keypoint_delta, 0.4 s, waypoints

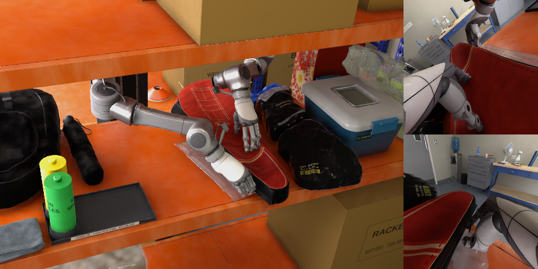R 198 1028 1269, 40 88 28, 61 -3 -79, 17, tips 15 27 134, 16 75 135, 7 47 80, -11 43 72. L 199 1015 1514, 1 100 -3, -36 3 93, 104, tips 9 10 133, 25 -113 135, 6 -112 135, -11 -114 131. Base. Camera 1064, 3 55 83, 100 -5 0

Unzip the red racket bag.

R497501506501499499496500506t500500500i501495499m500501499r500500500 L504511499501497493492504519t501494501i500504501m500501500r499504502 B500500500
